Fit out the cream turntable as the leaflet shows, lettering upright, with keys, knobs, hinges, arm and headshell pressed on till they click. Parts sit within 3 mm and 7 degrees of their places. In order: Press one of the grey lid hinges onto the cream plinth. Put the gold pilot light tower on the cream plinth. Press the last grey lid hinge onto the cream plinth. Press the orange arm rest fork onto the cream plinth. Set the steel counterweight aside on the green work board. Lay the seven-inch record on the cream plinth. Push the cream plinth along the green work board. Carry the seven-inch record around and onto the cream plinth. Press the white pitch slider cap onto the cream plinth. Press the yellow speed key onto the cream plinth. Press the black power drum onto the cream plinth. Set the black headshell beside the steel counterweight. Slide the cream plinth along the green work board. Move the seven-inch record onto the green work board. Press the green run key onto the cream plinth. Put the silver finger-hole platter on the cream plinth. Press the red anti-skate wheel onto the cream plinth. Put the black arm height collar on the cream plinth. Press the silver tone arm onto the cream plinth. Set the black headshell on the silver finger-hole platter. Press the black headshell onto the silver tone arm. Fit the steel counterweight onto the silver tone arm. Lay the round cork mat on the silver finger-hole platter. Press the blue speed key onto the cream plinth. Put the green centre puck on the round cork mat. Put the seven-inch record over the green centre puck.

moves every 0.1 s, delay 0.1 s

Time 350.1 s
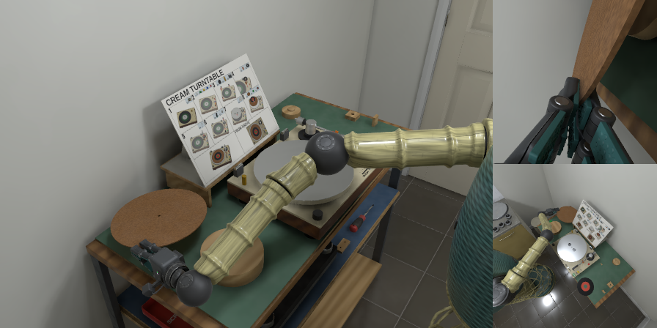C537 R429738468431516571512599489002e554679496

B457500500
B448500500
B445500500
B447500499
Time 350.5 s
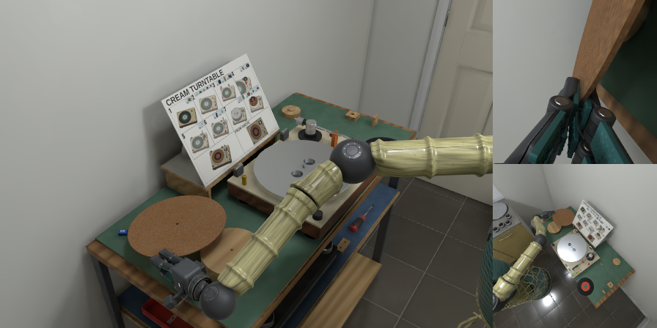C537 R446737457431516571511599489002e569679487

B455500499
R500500500 B468500500
B483500500
hold
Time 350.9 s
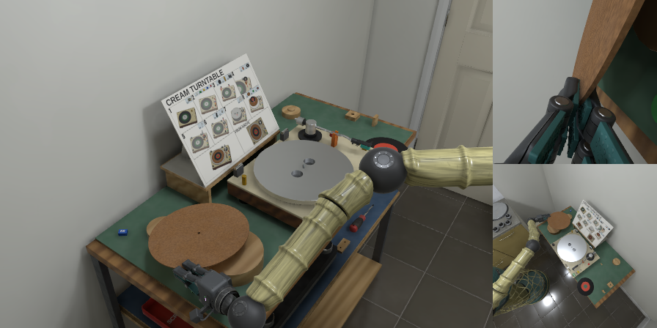C537 R461736447431515571511599489002e585679477

hold
hold
hold
hold
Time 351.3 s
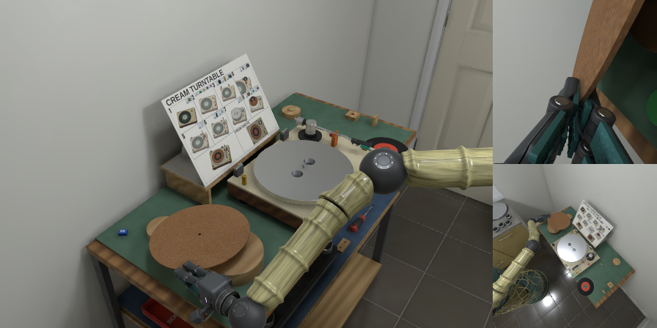C537 R461737448431516571511599489002e586679476

hold
hold
hold
R501485500
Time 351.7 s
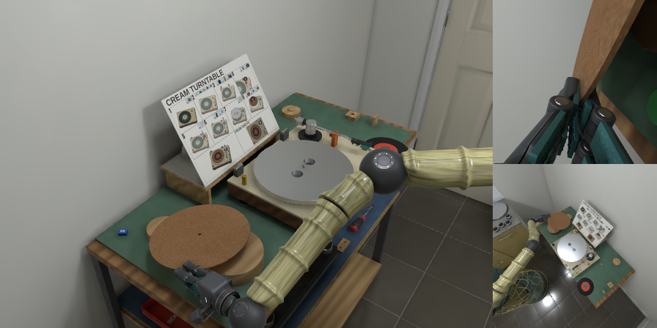C537 R461737448431516571511599489002e586679476

R501470500
R501456502
R505451503
R517457513501498501500
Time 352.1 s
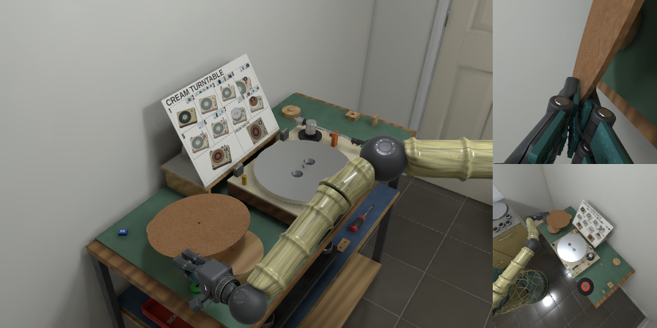C537 R461723448431516571511599489002e586672479

R531470523501497501500
R540486532501496502500e518478557
R544497534501496502500e521485556
R544503534501495502500e523490554
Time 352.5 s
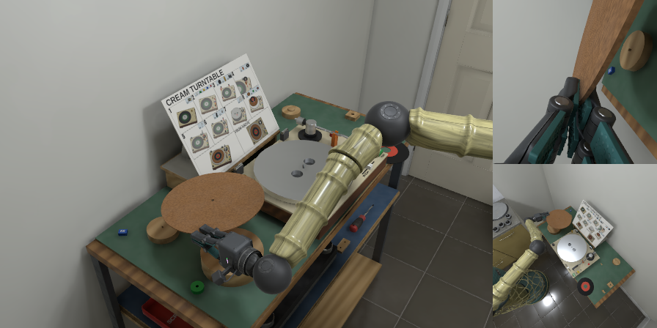C537 R475713458427514567510599490002e590658498

R544503533501496502500e526489552
R545504534501496502500
R546504534501496501500
R545503534501496501500
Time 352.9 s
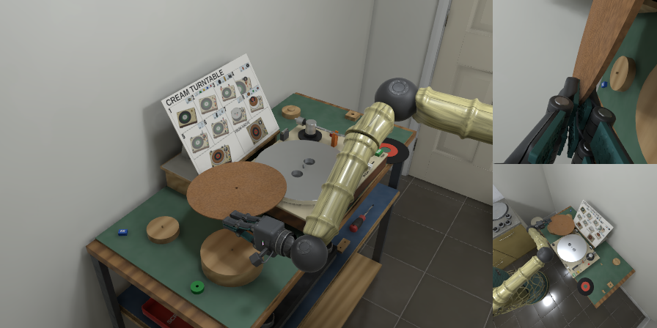C537 R494714472422512561508599492002e601653520

R545504534500496502500
R545504534500495502500
R545504534501495502500
R545504533501496502500
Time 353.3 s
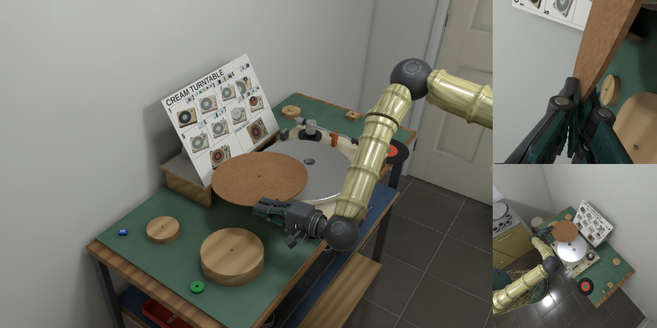C537 R516715488417509554506600492002e620647543

R545503533501496502500e540495537
R545503533501496501500
R545504534501495501500
R544504534501495502500
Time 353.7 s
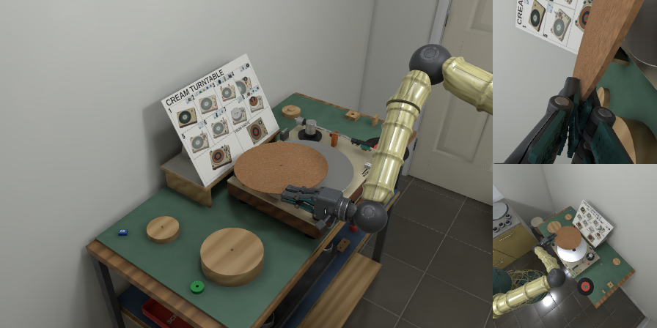C537 R533716500413507549505600493002e633645555

R543504532500496502500
R537507527500497501500
R528509521501497501500
R514514511
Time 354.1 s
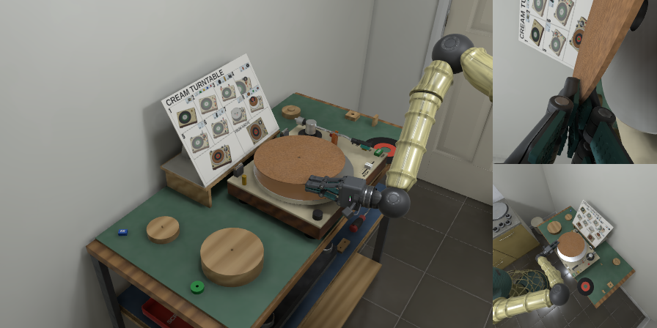C537 R551718513410505544503600494002e653643567

R504517503
R500512500
hold
hold
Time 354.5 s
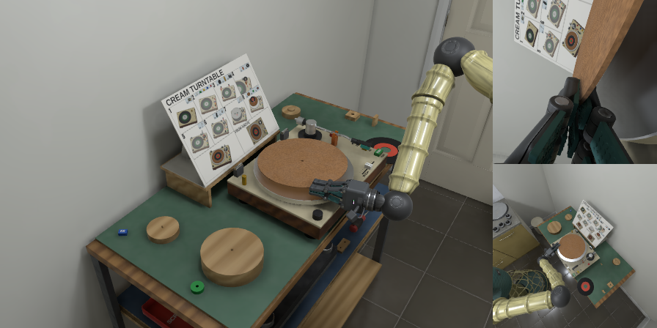C537 R553724514410505543502600494002e656646569

R500500499
hold
hold
R502505499499501501500
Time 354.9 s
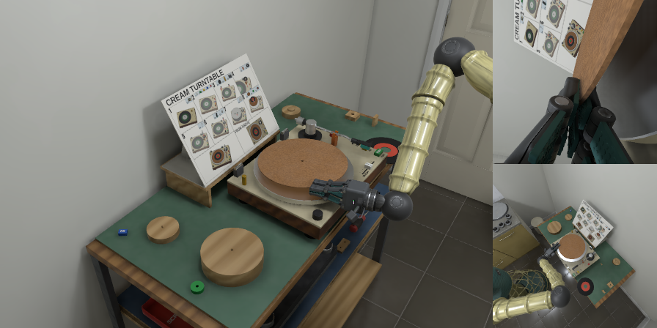C537 R553724514410505543503600494002e656646569

R503511499498501502500
R502509499
hold
hold
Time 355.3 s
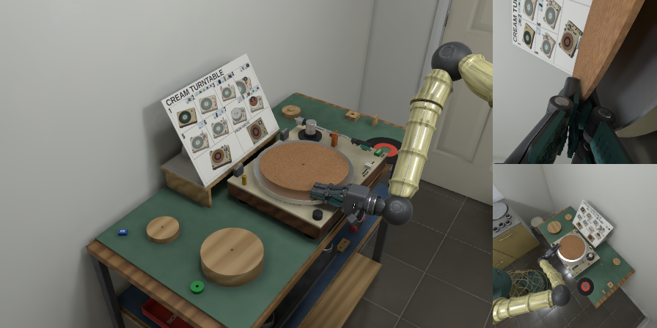C537 R554727514410504544501600493002e655649569

hold
R500498500500500500510
R500498500500500500504
R500498498
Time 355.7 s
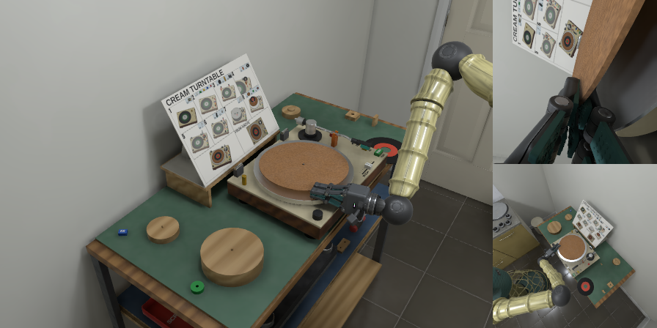C537 R554727514410504544501600492008e655649569

R500499495
R501500492
R501500489
R502500486
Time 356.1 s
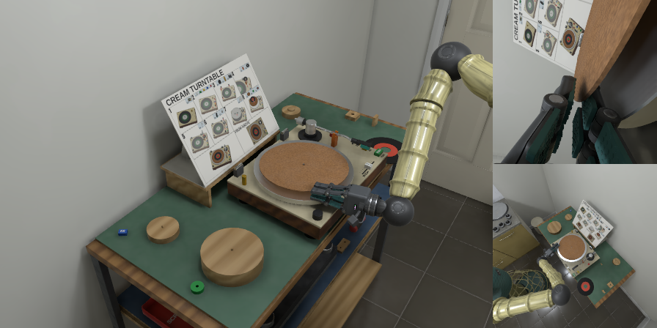C537 R554726512410504544501600492010e654649569

R502500485
R502500485
R501499486
R501499491
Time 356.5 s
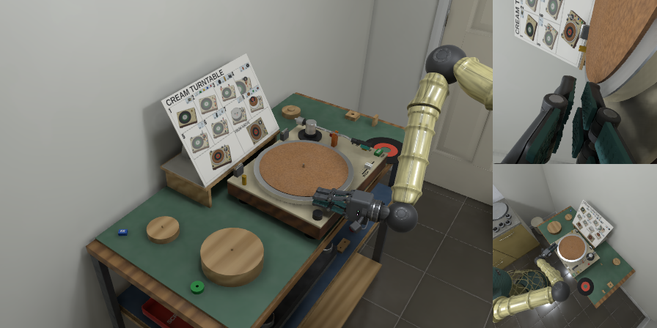C537 R555726506410504544501600492010e650651567

hold
hold
hold
R500487500
R500473500
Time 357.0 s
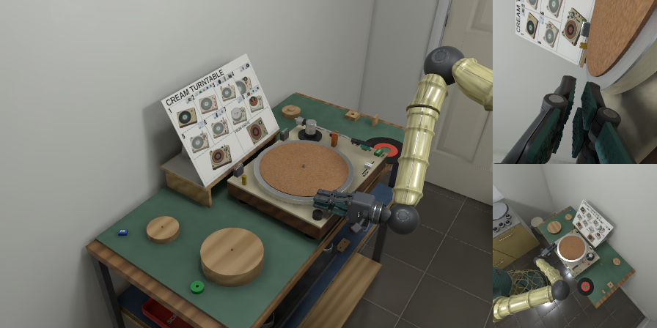C537 R555726504410504544501600492010e648651566

R500460499
R500457499e515473504
R500462500
R500473500
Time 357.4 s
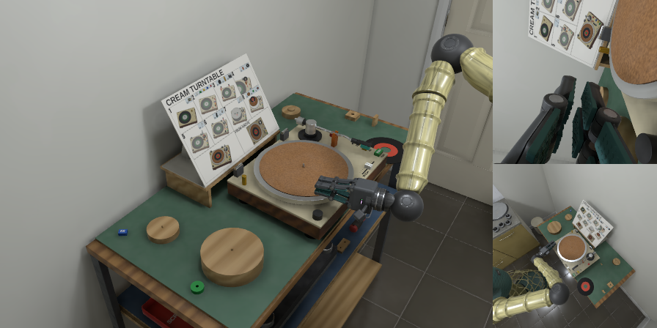C537 R555711504410504544501600492010e653641567

R500486500
hold
hold
hold
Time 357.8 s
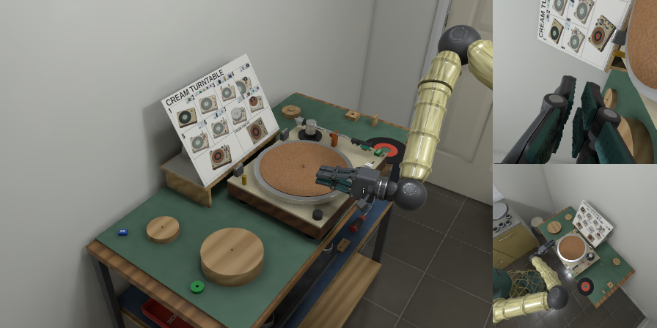C537 R555704504410504544501600492010e656636568

hold
hold
B506500501
B516500504
B527500506
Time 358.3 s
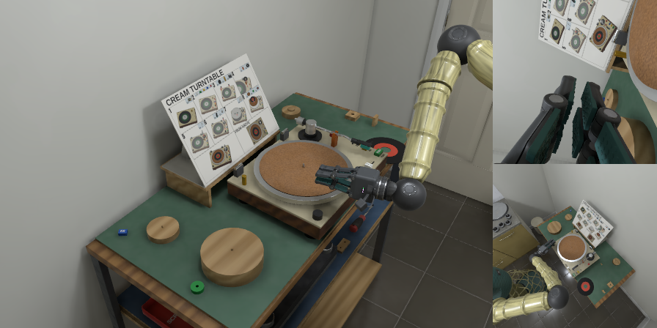C537 R553704505410504543500600492010e652636569

R496502501 B538500508
B547500510
B554501513
B559501514
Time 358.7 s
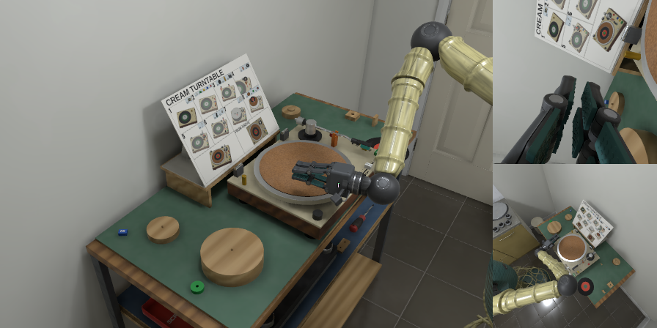C537 R536704510409504541501600492010e638636575

B561501512
B561501512
B559501513
B555501511
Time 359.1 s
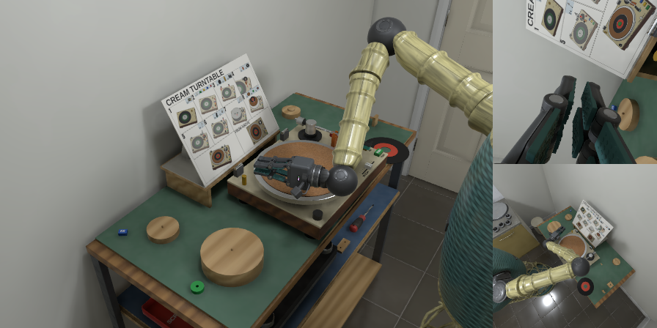C537 R509704517407504537501600492010e608636586

B548500510
B539500508
B528500507
B517500505
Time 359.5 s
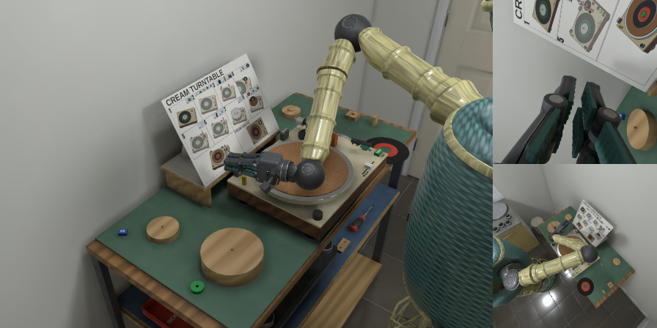C537 R488704523406504534502600492010e582636595

hold
hold
hold
hold
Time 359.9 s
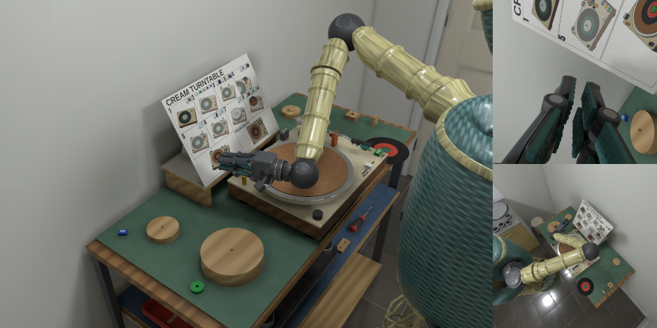C537 R486704522406504534501600492010e580636596

hold
hold
hold
R493503497501496499500
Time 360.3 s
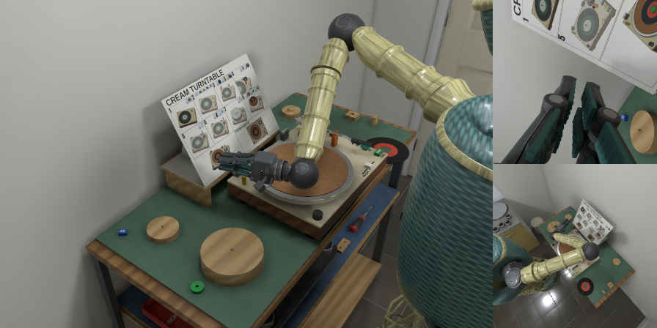C537 R486704522406504534501600492010e580636596

R483507495503491497524
R472511493506484495500
R465514491510479494500
R461516490516474492500
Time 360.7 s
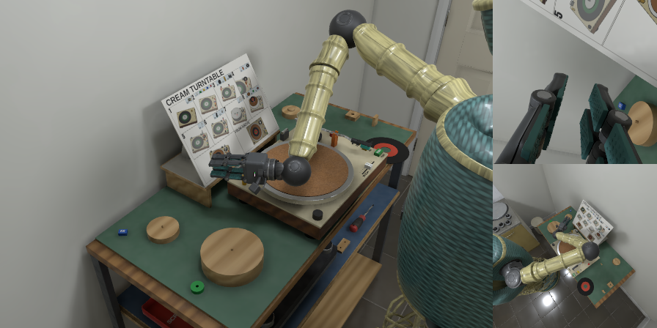C537 R475709520401508514508600502034e580632595

R460517489520471490500
R460517488524469487500
R461517489528469486500
R461517489532469484500
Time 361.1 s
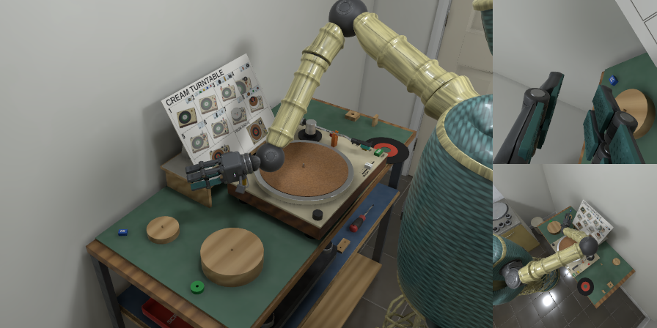C537 R460715515404522481515592535034e578622590

R461519490534470482500
R460518491537472480500
R462518492538474480500
R464516492537477479500e455481434
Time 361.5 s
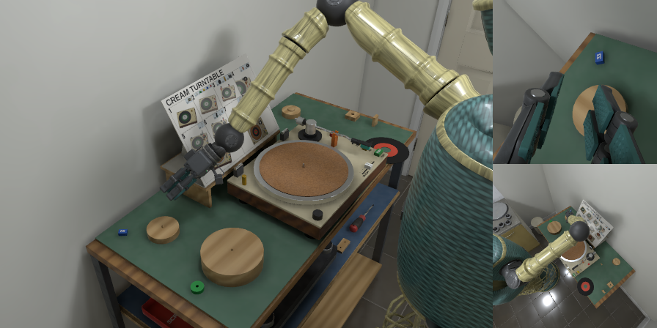C537 R441724511432565466507552585034e561605567

R466516493537481478500e453493431
R467515494535485477500e452503427
R468514494532489476500e452515424
R469514493528492477500e454528426
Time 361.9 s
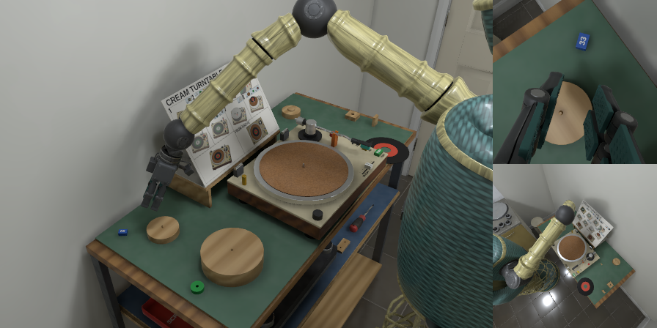C537 R428730510462592489494509599034e546605546

R471513493521497480500e460540438
R472513493514501483500
R473512493505504486500
R473514491494507490500
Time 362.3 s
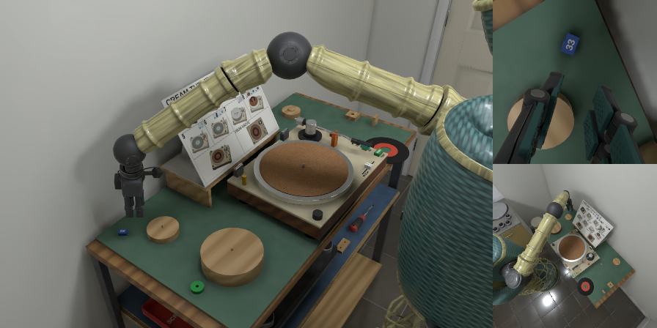C537 R415735507490599514489485598034e529621520

R474516492487509493500
R482521495489507496500
R492525498
R497519498
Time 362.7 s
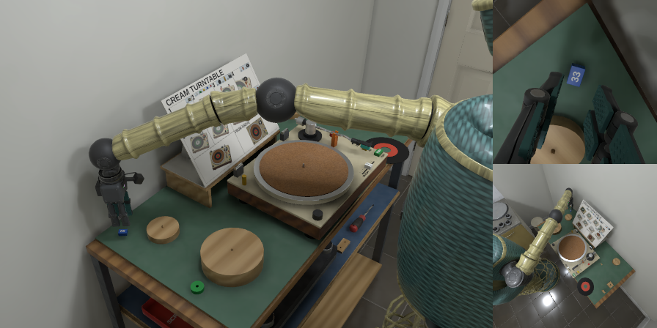C537 R406742504501600500498500600034e521648512

hold
hold
hold
hold
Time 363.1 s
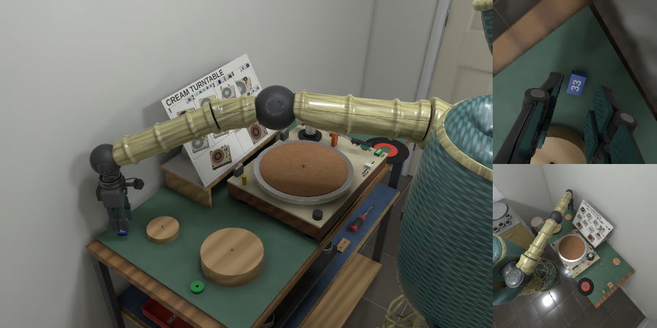C537 R405745504500600500498500600034e520653511

hold
R498509500499500501500
R496518500
R497523499499499500500
R498519499
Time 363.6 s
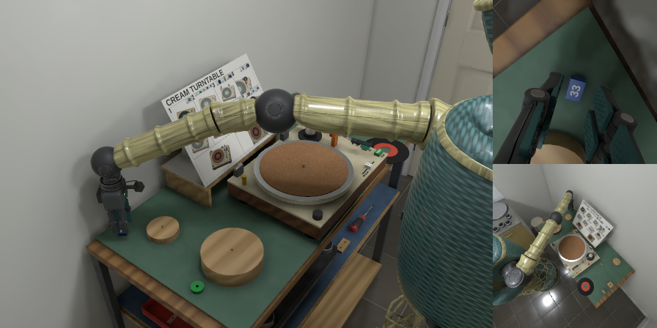C537 R405749504500600500498500600034e520657510

R500511500
hold
hold
hold
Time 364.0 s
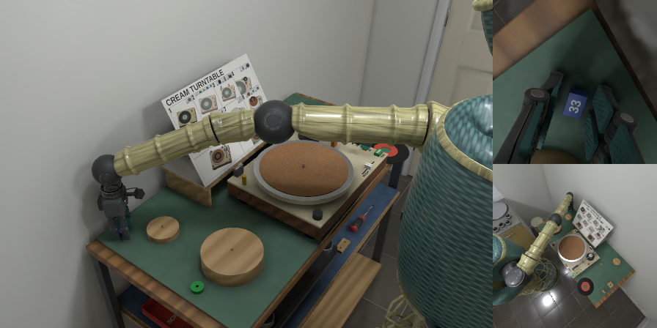C537 R404755504500600499497501600034e520662509

R500500500500500500466
hold
R500499500
hold
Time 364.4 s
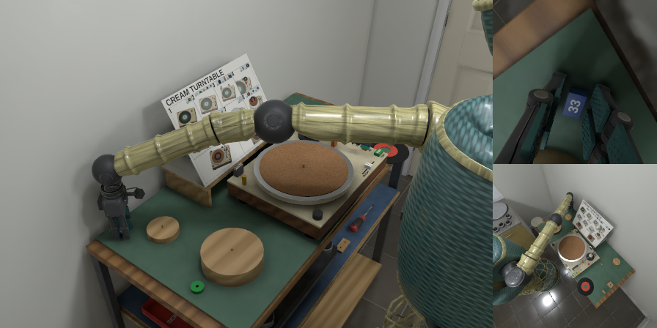C537 R404755504500600499497501600020e520662509

R500497499
R500486500
R500471500
R501454500
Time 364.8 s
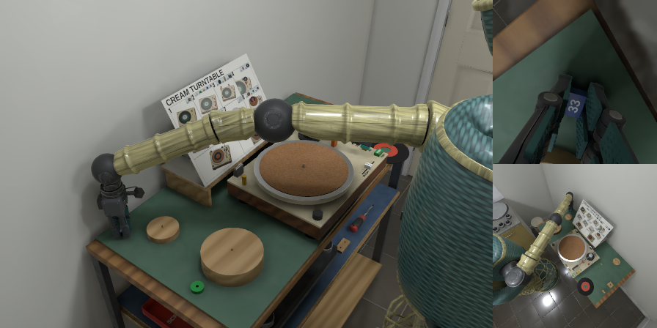C537 R404752504500600499497501600017e520660509

R502444499
R504439501e506457511
R509442502500501499500e510455514
R522458508500507499500
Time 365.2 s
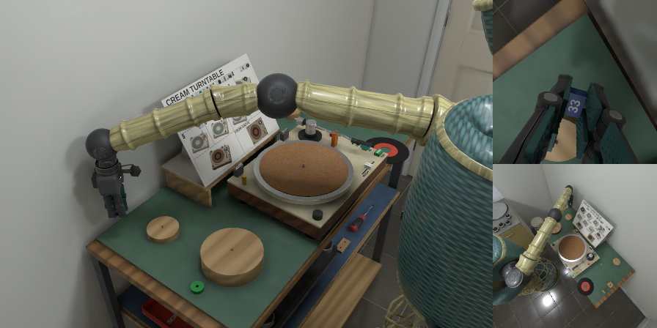C537 R405730504499600499497501600017e522642513

R534475511500512500500
R544486514499515500500
R553492517499518499500
R559497519500519499500
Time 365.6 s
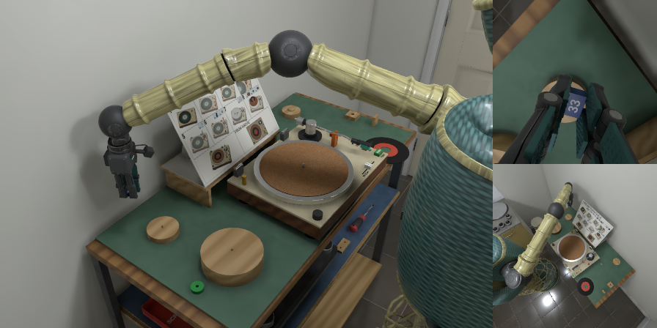C537 R418717508498600500512500599017e531618524

R560498519500519499500e534453526
R560498520499519498500e534458522
R560499520499519498500e533460517
R560499520500520499500e533461512
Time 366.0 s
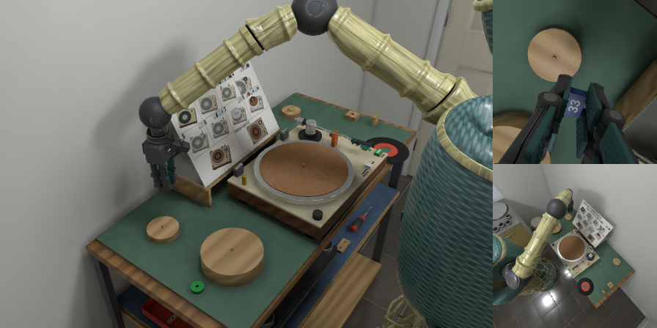C537 R443716516498600500539501592017e546596535

R560499519500520499500e533463509
R560499519500519499500e533466506
R559499520500519499500e532468504
R559499520500519499500e532469502
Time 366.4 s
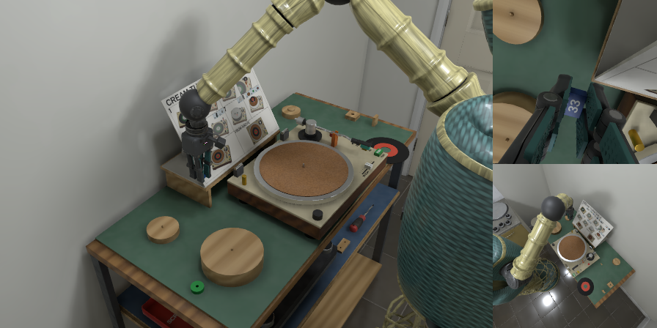C537 R469715524498600500564501577017e560579539

R559498519500519499500e532471500
R560499520500520498500e531473499
R559499522500520498500e531475499
R557498523500519499500e531477500
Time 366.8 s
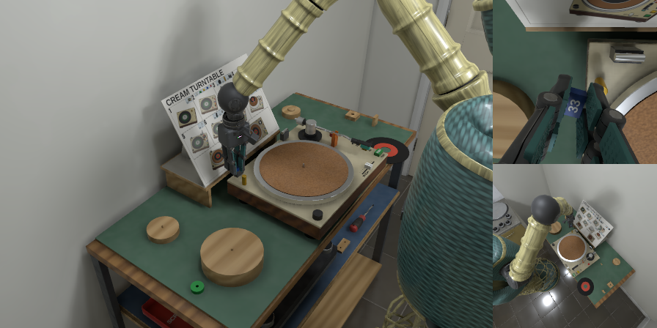C537 R494714532499600500583501556017e575566539

R557499525500519499500e531479500
R556498527500519499500e531481501
R555498529501520499500e531484502
R554498531501519499500e530485502
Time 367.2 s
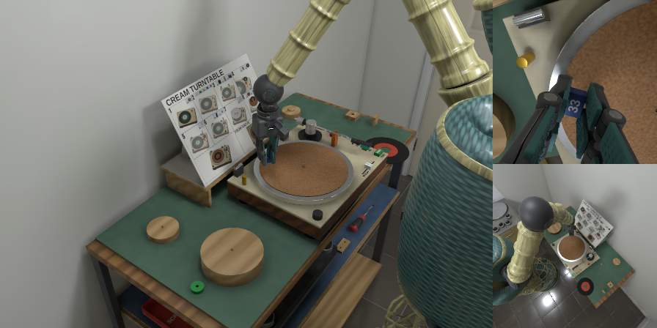C537 R519713543499600499595501530017e589557539

R553499532500519499500e529487503
R553498533500519499500e529489504
R552498533501519499500e529490504
R552498533501519499500
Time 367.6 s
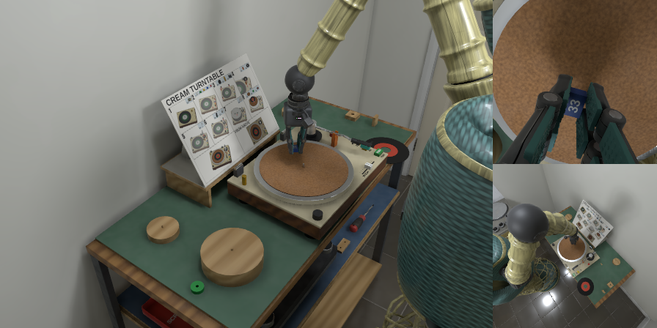C537 R542713556499600499600501502017e603551542

R552498533501519499500
R552498533500519499500
R552498534500519499500
R552498534501519499500e528496506
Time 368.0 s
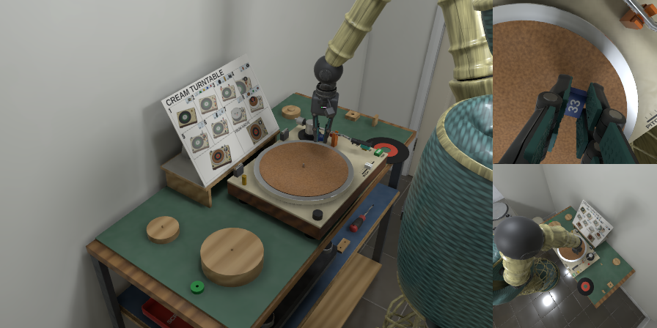C537 R565712570499600499596501473017e617548544

R552498534501519499500
R549500532501519499500
R544504529501519499500
R535511523501515499500
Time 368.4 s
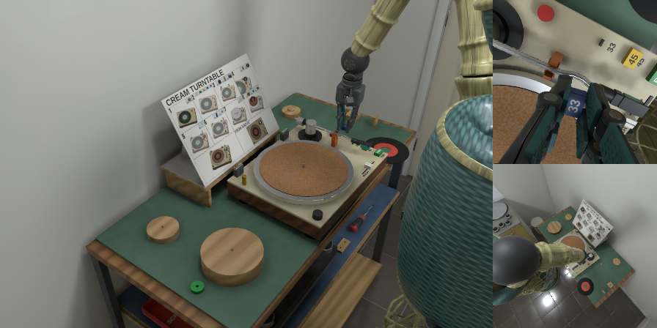C537 R587711584499600500585501448017e630546548

R521518515
R510524508
R503527503
R500526501e482516519
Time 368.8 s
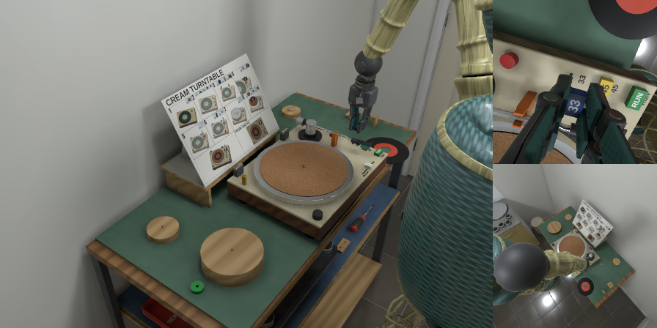C537 R598719591499600500578501437017e630550554

R500524500e484515518
R500518500e488512513
Re494506506
R500501499
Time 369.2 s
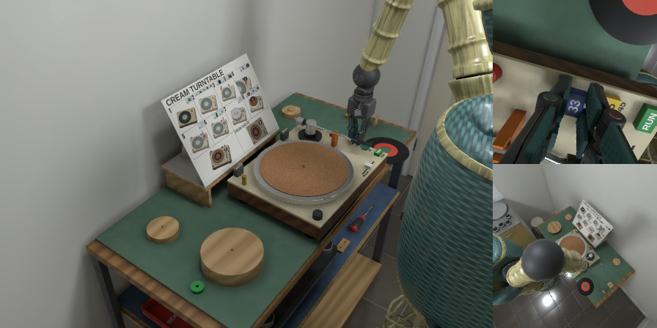C537 R598729591500600500578501437017e623557562

hold
hold
hold
hold
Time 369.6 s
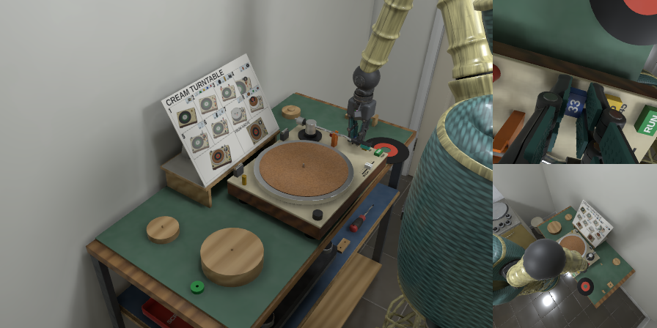C537 R598729591499600501578501437017e623557562

hold
R496500501
R492501502499500500500
R494502501
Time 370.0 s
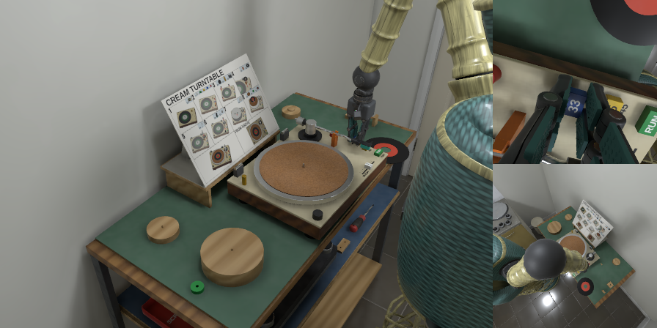C537 R597729591499600501578501437017e622557562

R498503500
R500504500
R499505499
R499506499
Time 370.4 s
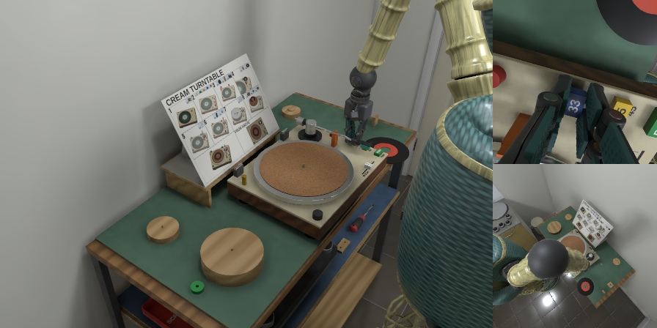C537 R596731592500600500578500437017e621558564

R500505500
R500504500
hold
hold
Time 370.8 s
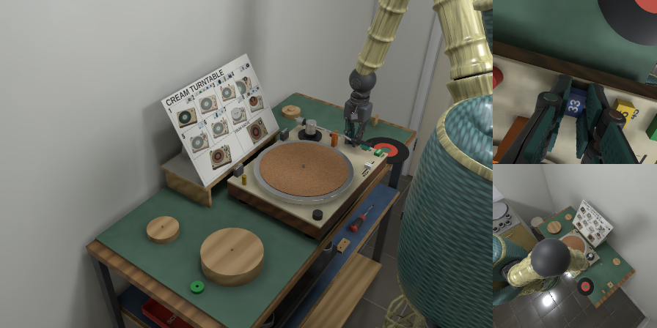C537 R596732592499600500578500437017e620560565

R500509500
R500514500
R500512500
R500512500
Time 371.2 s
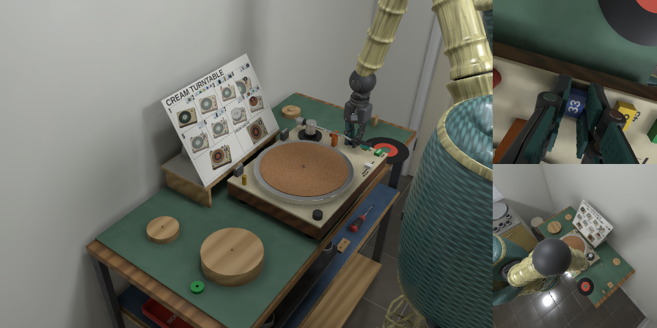C537 R596733591500600500578500437018e619560566

hold
hold
R500506500
R500500500499501500510
R500499500499501500509
